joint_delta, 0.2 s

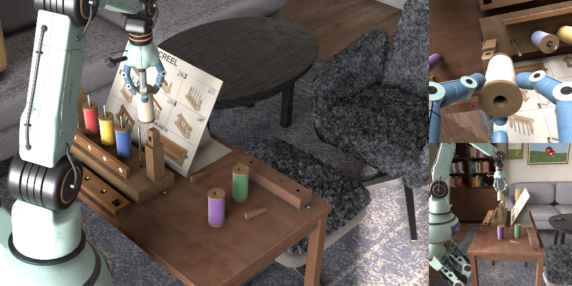R joints -28 8 106 -4 59 -21, 380 195 307, 0 0 -100, 63 78 0, 39, tips 0 -28 146, 25 14 146, -23 13 146. Torso joints 268. Base. Camera -518 -1058 1229, 55 60 -58, 74 -68 0

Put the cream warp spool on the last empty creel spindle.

R482513489497500519485t500514494i482488492m517491492 B500500500
